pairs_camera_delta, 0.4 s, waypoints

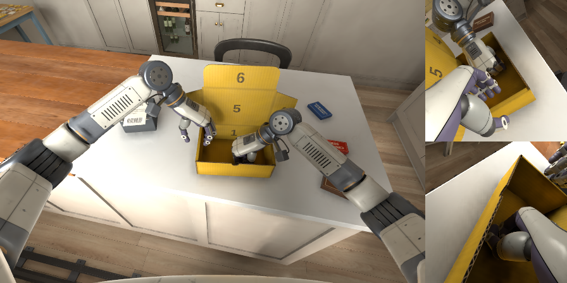R 103 82 697, 5 66 75, -100 -2 8, 0, tips 34 65 101, 21 42 63, 5 40 64, -10 38 59, -22 38 55. L -49 -5 621, -6 69 72, -99 -10 1, 41, tips 15 -19 124, 21 -75 125, 4 -75 125, -13 -76 122, -27 -77 109. Base. Head 0 52. Camera 592, 0 -62 -79

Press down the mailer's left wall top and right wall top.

R: position x=+3 y=+8 z=+9 rotation rx=+0.0 ry=+0.9 rz=-0.8 thumb thumb_x=-1 thumb_y=-11 thumb_z=+11 index index_x=+0 index_y=+0 index_z=+0 middle middle_x=+0 middle_y=+0 middle_z=+0 ring ring_x=+0 ring_y=-1 ring_z=+0 little little_x=+0 little_y=-1 little_z=+0 | L: position x=+0 y=-2 z=-2 rotation rx=-3.6 ry=-0.4 rz=+0.4 grip=+1 thumb thumb_x=+0 thumb_y=+0 thumb_z=+0 index index_x=+0 index_y=+0 index_z=+0 middle middle_x=+0 middle_y=+0 middle_z=+0 ring ring_x=+0 ring_y=+1 ring_z=+0 little little_x=+0 little_y=+0 little_z=+0 | base forward=+0 left=+0 turn_left=+0.0
